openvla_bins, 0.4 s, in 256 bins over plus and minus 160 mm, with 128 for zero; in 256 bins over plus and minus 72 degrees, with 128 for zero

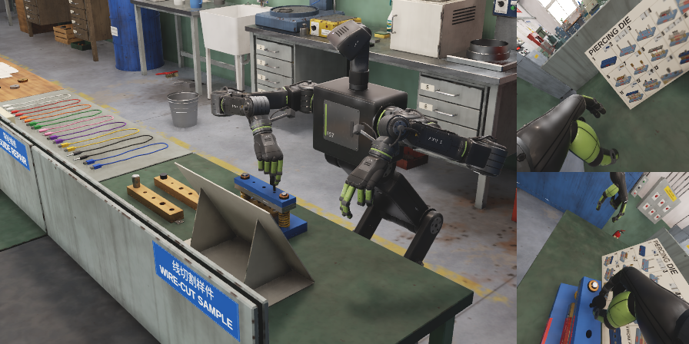R 48 20 1840, 3 92 40, 30 38 -88, 11, tips 15 30 124, 16 65 125, 6 45 63, -11 42 56, -22 42 51. L 258 91 1578, 3 91 41, 77 -28 57, 68, tips 15 -5 124, 24 -88 126, 6 -89 125, -10 -40 66, -21 -39 59. Base. Camera 939, -3 -91 -41

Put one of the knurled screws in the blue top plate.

128 135 131 128 128 128 0 128 128 128 128 128 128 128 128 128 128 128 128 128 128 128 128 128 128 128 128 128 180 128 128 128 128 128 128 128 128 128 128 128 128 128 128 128 128 128 128
